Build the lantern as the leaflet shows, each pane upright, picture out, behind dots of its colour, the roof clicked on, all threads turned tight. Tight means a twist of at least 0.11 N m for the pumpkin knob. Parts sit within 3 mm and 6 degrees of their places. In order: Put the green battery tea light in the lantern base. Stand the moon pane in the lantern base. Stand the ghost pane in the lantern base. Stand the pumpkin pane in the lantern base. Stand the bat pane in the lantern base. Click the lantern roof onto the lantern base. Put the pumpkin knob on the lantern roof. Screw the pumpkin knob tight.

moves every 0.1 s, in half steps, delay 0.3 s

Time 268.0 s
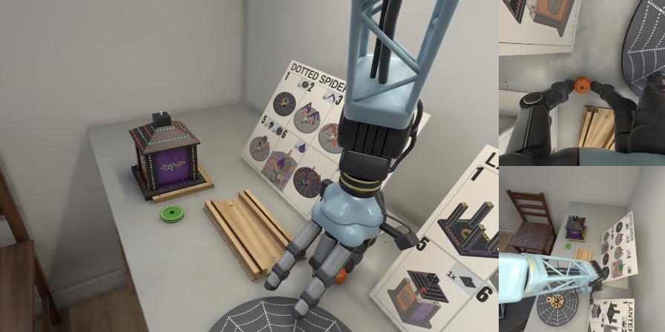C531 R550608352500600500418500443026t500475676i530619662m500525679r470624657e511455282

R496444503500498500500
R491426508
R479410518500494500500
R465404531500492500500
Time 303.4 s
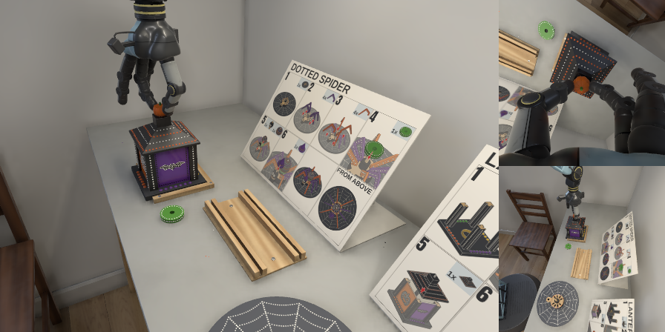C531 R458563430500600500425500566025t500474675i530595676m500522677r470597675e447428336

R502502500500604500500
R500502498500604498500
R500502498500604498500
R502502500500604500500
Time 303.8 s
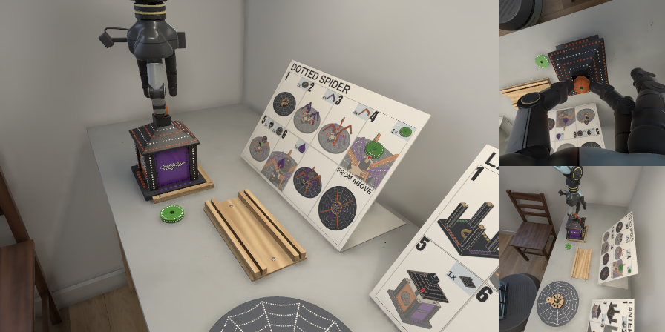C531 R458563430500600500488500599025t500474675i530594677m500522677r470596676e438426338

R500502498500604500500
R502504498500606500500
R500504498498606500500
R500502498498604500500
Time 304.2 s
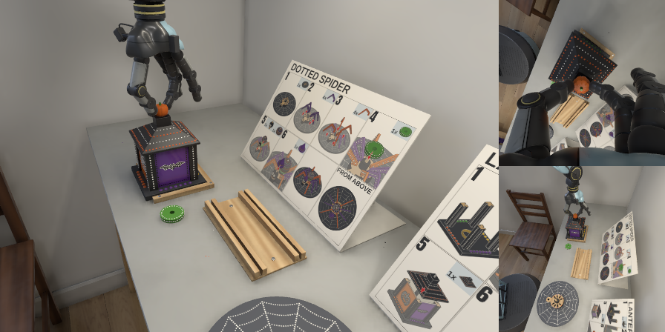C531 R458563430500600500566500575025t500474675i530594677m500522677r470596676e427426342

R500504498500602500500
R500504498500600498500
R500502498500600498500
R500504498500600500500
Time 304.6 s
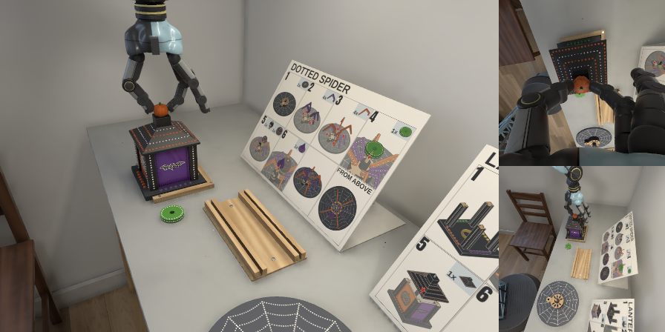C531 R458563430499600500598501520025t500474675i530594677m500522677r470596676e420426344

R500504498500600500500
R500504498500600500500
R500504498500600500500
R500502498500600500500
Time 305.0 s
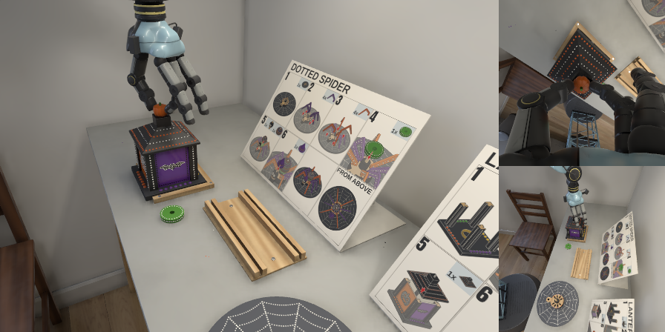C531 R458563430500600500587500451025t500474675i530594677m500522677r470596676e411428347

R500502500500600500500
R498504500498600498500
R500502500500592498500
R500502500500578500500
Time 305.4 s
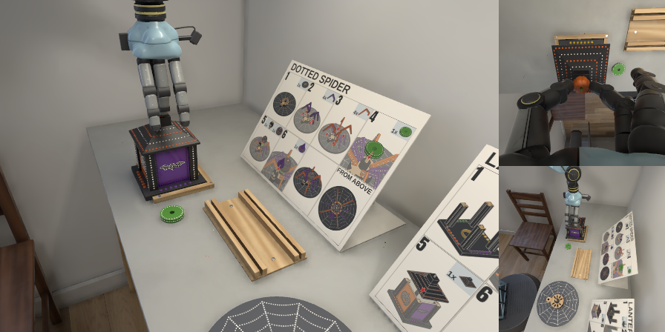C531 R457563430500600500534501406025t500474675i530594677m500522677r470596676e403431349

R500504498500548500500
hold
hold
Rt500516494m500475490
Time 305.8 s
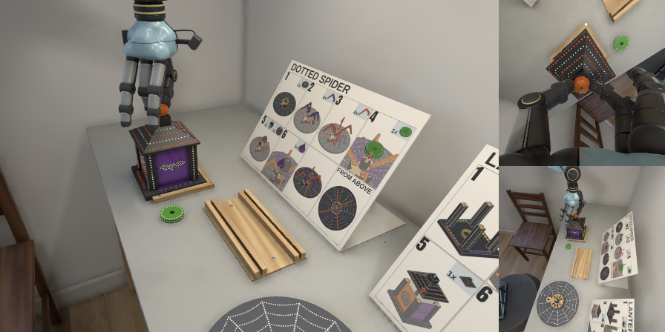C531 R457563430500600500474500403024t500475675i530594677m500522677r470596676e395435352

R500502500t500508498m500487496
Rt500499500m500499500
R500500498m500501500
Rt500499500
R500500500
R500496500t500499500m500501500
R500486500t500495500i500504498m500506500r500504498
R500472498t500489500i500516491m500511500r500516491
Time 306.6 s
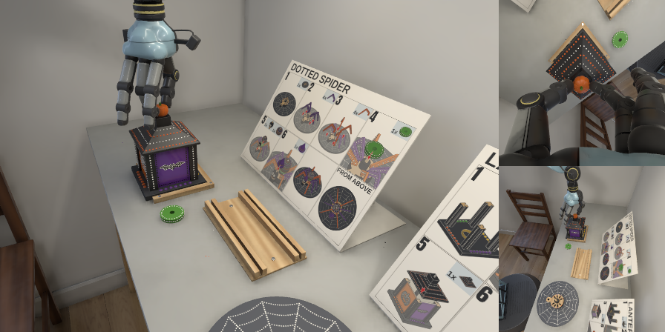C531 R457563430500600500471500404028t500473675i530594677m500524677r470596676e394435352

R499450496i500517491r500517490
R498432492500496500500t500493500i500516490r500516490
R493420477500486500500i500515489r500514490
R487424456500476500500i500513490r500512491
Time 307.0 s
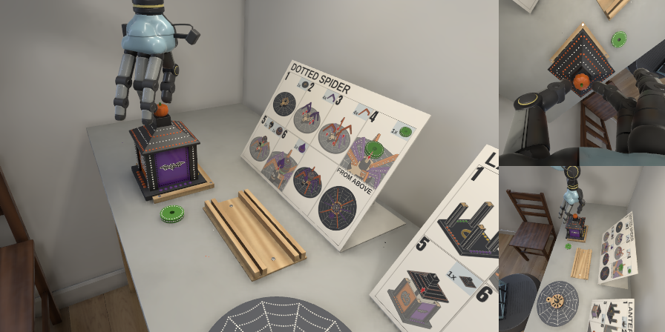C531 R457558430500600500471500404044t500465675i530606670m500533678r470608670e394433350

R481440436500466500500i500510492r500508493
R477460427498460500500r500504496
R482476438498464500500i500502498r500503497
R485486456498474500500r500505496
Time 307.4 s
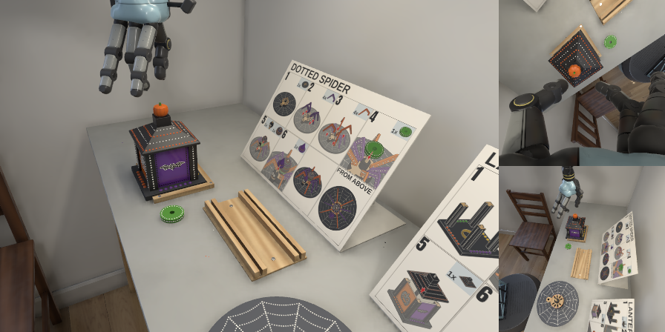C531 R455543422500600501486501401050t500462675i530622659m500535678r470622660e392420340

R493492477r500503497
R496498491498496500500r500504496
Rr500501499
Rr500501499
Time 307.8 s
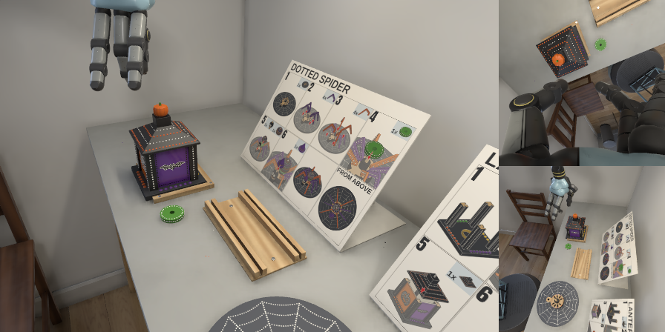C531 R452539412500600501505501400050t500462675i530624657m500535678r470623659e392412332

hold
hold
hold
hold
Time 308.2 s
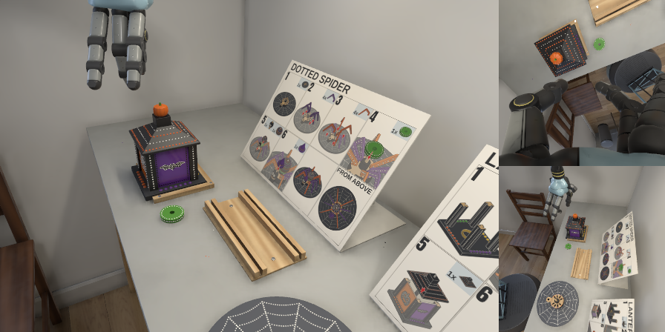C531 R451539412500600500505500400050t500462675i530624657m500535678r470625657e392412331

hold
hold
hold
hold
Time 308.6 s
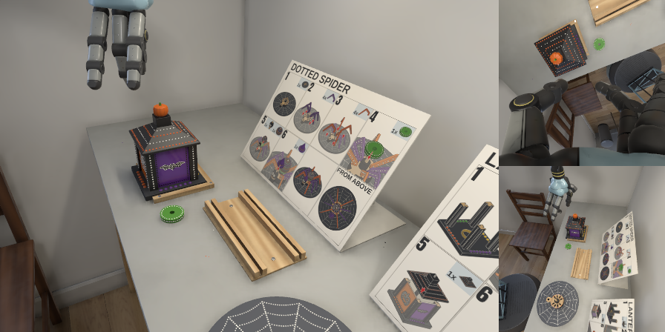C531 R452539412500600500505500400050t500462675i530624657m500535678r470624657e392412331

hold
hold
hold
hold
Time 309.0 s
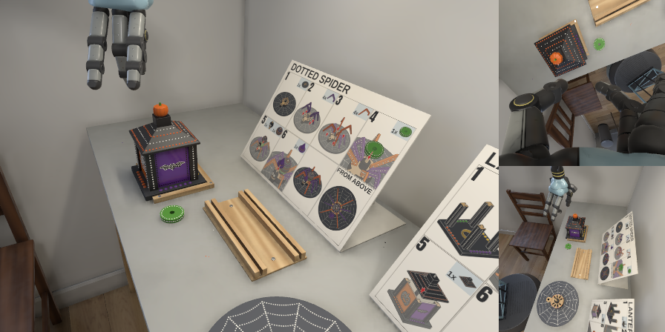C531 R452539412500600500505500400050t500462675i530624657m500535678r470624657e392412331

done
